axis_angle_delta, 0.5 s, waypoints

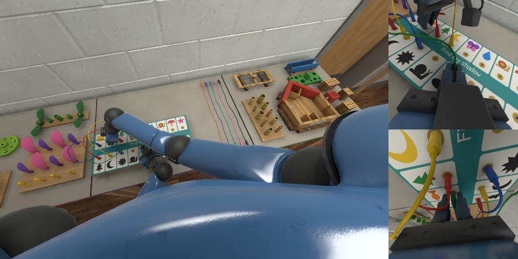R 466 352 69, -2 50 -87, -100 -4 0, 19. L 394 187 61, 73 46 -50, 54 -84 0, 11. Base. Camera 90 -14 769, 45 -9 -89, -20 -98 0

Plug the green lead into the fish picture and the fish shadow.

right position: 0.0 1.5 2.1; rotation: -0.78 0.56 0.27 0.1
left position: 0.0 0.2 -0.9; rotation: -0.36 0.93 0.02 1.6; gripper: 0.0
base: 0.0 0.0 0.0
